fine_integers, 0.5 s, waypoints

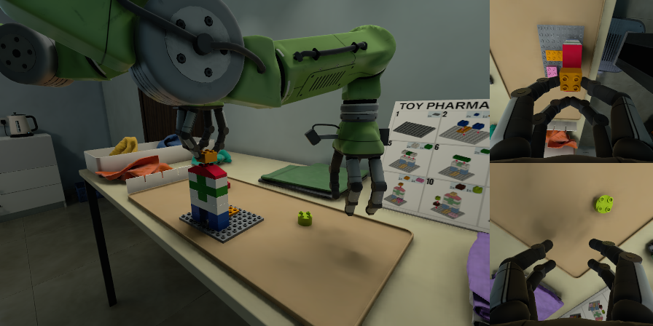R 547 -266 848, 1 0 -100, 69 73 0, 54, tips 18 -35 146, 18 35 146, -18 35 146, -18 -35 146. L 378 -8 937, -1 14 -99, -100 -9 0, 24, tips 18 19 146, 18 -22 146, -18 -6 145, -18 3 146. Base. Camera 118 -455 1031, 63 74 -24, 75 -66 -3
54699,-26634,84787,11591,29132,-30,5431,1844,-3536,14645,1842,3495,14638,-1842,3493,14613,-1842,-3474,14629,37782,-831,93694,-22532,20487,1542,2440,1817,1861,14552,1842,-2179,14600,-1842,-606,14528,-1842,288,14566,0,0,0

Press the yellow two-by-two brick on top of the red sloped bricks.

54990,-27294,83690,12972,28599,-59,5354,1847,-3515,14639,1842,3461,14633,-1842,3527,14617,-1842,-3484,14622,37786,-814,93689,-22534,20490,1547,972,1826,-1414,12680,1842,2576,11654,-1842,3590,11136,-1842,-3959,10866,2,2,2
